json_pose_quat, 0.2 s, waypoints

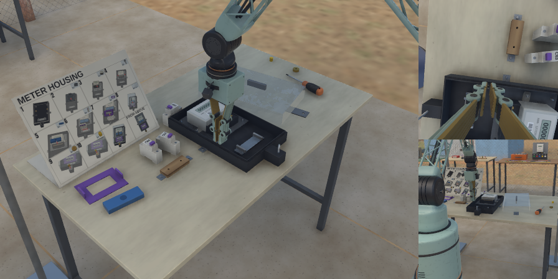R 813 95 80, 0 -1 -100, 100 0 0, 8. Camera 82 963 966, 52 -58 -62, -74 -67 0
{"arm": {"position": [0.813, 0.095, 0.080], "rotation": [0.004, 0.709, 0.706, -0.003], "gripper": 0.008}}

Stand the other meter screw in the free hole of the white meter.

{"arm": {"position": [0.814, 0.095, 0.080], "rotation": [-0.002, 0.709, 0.705, -0.002]}}
